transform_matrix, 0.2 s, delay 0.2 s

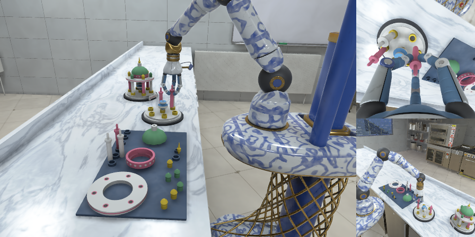R 434 -252 149, 1 1 -100, 12 99 1, 13, tips 0 -14 147, 12 7 147, -14 8 146. Base. Camera 389 849 509, 1 -91 -41, -100 -2 2
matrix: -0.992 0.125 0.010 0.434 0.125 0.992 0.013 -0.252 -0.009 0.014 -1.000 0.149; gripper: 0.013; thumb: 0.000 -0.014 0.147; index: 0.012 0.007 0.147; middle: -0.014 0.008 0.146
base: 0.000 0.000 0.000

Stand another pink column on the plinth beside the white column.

matrix: -0.989 0.151 0.011 0.419 0.151 0.988 0.013 -0.270 -0.009 0.014 -1.000 0.126; gripper: 0.000; thumb: 0.000 -0.010 0.145; index: 0.006 0.003 0.144; middle: -0.010 0.006 0.144
